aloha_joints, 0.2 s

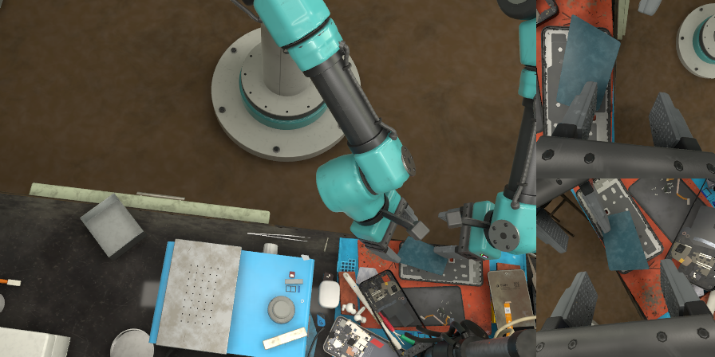R joints -26 67 72 23 19 119, 733 179 833, 30 59 -76, 89 -46 0, 72. L joints 10 60 66 15 63 59, 720 284 792, -10 -56 -82, -97 23 -5, 60. Camera 969 -54 1838, -33 -1 -94, 0 100 0
[0.166, 1.045, 1.146, 0.255, 1.104, 1.038, 0.64, -0.456, 1.174, 1.251, 0.409, 0.335, 2.083, 0.77]

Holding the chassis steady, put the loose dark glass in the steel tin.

[0.155, 1.069, 1.115, 0.227, 1.163, 0.988, 0.64, -0.456, 1.179, 1.245, 0.408, 0.336, 2.084, 0.70]
